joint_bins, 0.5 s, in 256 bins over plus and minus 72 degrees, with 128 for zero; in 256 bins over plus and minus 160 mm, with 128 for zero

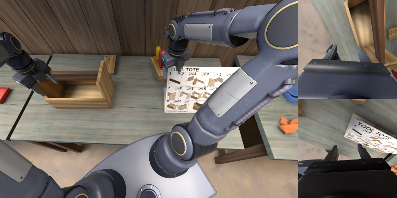R joints 8 5 -3 113 -22 61 0, 361 -322 316, -1 0 -100, 0 -100 0, 66. L joints -17 37 -18 78 -10 67 43, 544 205 310, 0 0 -100, 60 -80 0, 66. Torso joints 589. Base. Head -27 61. Camera 31 -31 825, 43 -22 -87, -46 -89 0

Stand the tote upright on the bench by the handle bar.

128 128 128 128 128 128 128 153 138 104 130 160 119 116 92 160 128 128 128 128 128 128
